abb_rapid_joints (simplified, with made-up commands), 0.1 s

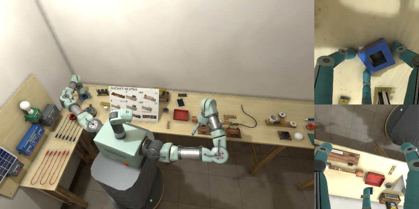R joints 154 76 -124 112 -123 144 69, 330 -437 256, 0 0 -100, 0 100 0, 142, tips 0 -82 147, 71 41 147, -71 41 147. L joints 94 75 -105 54 -113 98 5, 413 689 19, 0 -1 -100, 55 83 -1, 73, tips 0 65 147, 30 -17 147, -30 -17 146. Torso joints 265. Base. Camera -382 -422 1300, 58 25 -77, 38 -93 -2
T_ROB_R: MoveAbsJ [154.0,76.3,-124.4,112.1,-123.2,144.0,68.9], v10, fine, tool0;
T_ROB_R: g_MoveTo 142.1;
T_ROB_R: Set_thumb [0.0,-81.8,146.7];
T_ROB_R: Set_index [70.7,40.8,146.7];
T_ROB_R: Set_middle [-70.7,40.8,146.7];
T_ROB_L: MoveAbsJ [94.1,74.7,-104.8,53.8,-112.5,98.5,4.8], v10, fine, tool0;
T_ROB_L: g_MoveTo 72.8;
T_ROB_L: Set_thumb [0.0,65.1,146.6];
T_ROB_L: Set_index [29.8,-16.7,146.6];
T_ROB_L: Set_middle [-29.6,-16.8,146.3];
Set_torso [265.4];
Set_base [0.0,0.0,0.0];

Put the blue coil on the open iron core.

T_ROB_L: MoveAbsJ [94.2,74.6,-104.8,53.8,-112.6,98.5,4.8], v10, fine, tool0;
T_ROB_L: g_MoveTo 59.1;
T_ROB_L: Set_thumb [0.0,50.1,146.7];
T_ROB_L: Set_index [19.8,-11.7,146.5];
T_ROB_L: Set_middle [-19.6,-11.7,146.3];
Set_base [0.1,0.0,0.0];
